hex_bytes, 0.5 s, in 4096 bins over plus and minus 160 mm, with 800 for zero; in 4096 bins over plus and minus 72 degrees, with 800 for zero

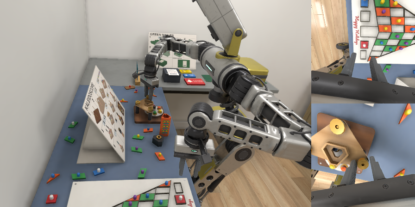R 10 588 1112, 0 100 0, -58 0 82, 32. L 149 524 505, 0 100 0, -100 0 9, 35. Base. Camera 675, 4 49 87, 100 -9 0

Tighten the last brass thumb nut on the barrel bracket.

8008008007FF7FF769DE3800800800800800800AF9800800800
